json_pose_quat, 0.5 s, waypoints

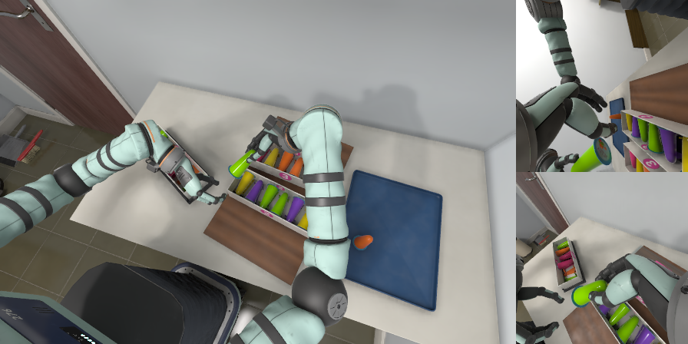R 551 -133 257, -62 49 -62, 79 42 -45, 18, tips 13 24 104, 17 54 105, 3 54 105. L 451 -86 209, 38 -53 -76, 67 73 -17, 33, tips 13 -17 104, 18 -62 105, 3 -63 105. Base. Camera 317 -292 760, 36 22 -91, 43 -90 -5
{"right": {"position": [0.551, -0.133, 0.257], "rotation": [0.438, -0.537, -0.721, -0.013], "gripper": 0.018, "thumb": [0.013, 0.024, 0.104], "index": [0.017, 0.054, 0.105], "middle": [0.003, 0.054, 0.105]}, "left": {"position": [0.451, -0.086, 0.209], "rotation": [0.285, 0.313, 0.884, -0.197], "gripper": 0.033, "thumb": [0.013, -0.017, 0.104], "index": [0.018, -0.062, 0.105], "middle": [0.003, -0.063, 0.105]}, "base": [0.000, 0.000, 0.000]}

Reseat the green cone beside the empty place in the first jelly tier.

{"right": {"position": [0.560, -0.118, 0.199], "rotation": [0.486, -0.525, -0.699, 0.002], "gripper": 0.003, "thumb": [0.014, 0.032, 0.102], "index": [0.017, 0.048, 0.103], "middle": [0.004, 0.052, 0.104]}, "left": {"position": [0.411, -0.084, 0.154], "rotation": [0.305, 0.284, 0.899, -0.134], "gripper": 0.034, "thumb": [0.013, -0.016, 0.104], "index": [0.018, -0.063, 0.105]}}
